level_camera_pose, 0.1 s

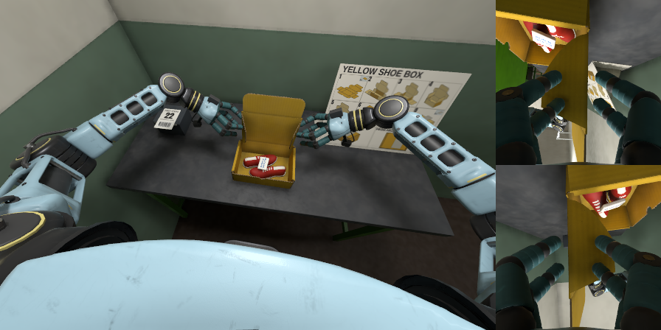R 185 425 367, -79 58 20, -30 -8 -95, 36, tips 18 -26 131, 19 26 131, -19 25 131, -19 -26 131. L -38 425 406, 81 58 -7, 3 8 100, 36, tips 19 26 131, 19 -26 131, -19 -25 131, -19 26 131. Base. Camera 586, 0 87 50, 100 0 0
R546606342421558520470492405036t500500500i500500500m500500500r500500500 L490606351581558493503508600036t500500500i500500500m500500500r500500500 B500500500

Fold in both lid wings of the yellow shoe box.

R541606342421558520470492405025t500507500i500492500m500493500r500507500 L496606350581558493503508600025t500492500i500507500m500506501r500493500
